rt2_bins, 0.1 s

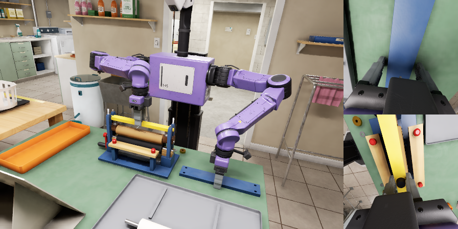R 487 -19 193, 0 0 -100, 100 6 0, 25. L 476 341 13, 0 0 -100, -100 -6 0, 75. Base. Camera 1192 385 586, -86 -32 -40, -37 93 6

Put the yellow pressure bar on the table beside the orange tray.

0 128 128 132 128 128 128 212 128 128 134 128 128 128 52 128 128 128
